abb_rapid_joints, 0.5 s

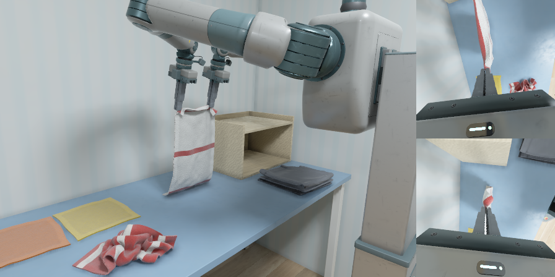R joints 97 25 -91 93 84 -87 -21, 688 -86 425, 23 0 -97, -97 0 -23, 5. L joints 109 25 -109 95 -86 73 -22, 688 109 426, 23 0 -97, -97 0 -23, 2. Torso joints 903. Base. Camera -272 883 563, 69 -69 -22, -70 -71 1
T_ROB_R: MoveAbsJ [96.8,24.6,-90.6,93.4,83.7,-87.0,-20.8], vmax, fine, tool0;
T_ROB_R: g_MoveTo 5.1;
T_ROB_L: MoveAbsJ [109.0,25.5,-108.9,94.7,-86.3,73.1,-21.9], vmax, fine, tool0;
T_ROB_L: g_MoveTo 2.4;
Set_torso [902.9];
Set_base [0.0,0.0,0.0];

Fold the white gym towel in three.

T_ROB_R: MoveAbsJ [94.5,27.9,-91.2,106.5,85.9,-88.0,-11.1], vmax, fine, tool0;
T_ROB_R: g_MoveTo 4.5;
T_ROB_L: MoveAbsJ [107.9,28.5,-109.6,107.8,-86.4,73.3,-12.9], vmax, fine, tool0;
T_ROB_L: g_MoveTo 0.5;
Set_torso [901.6];
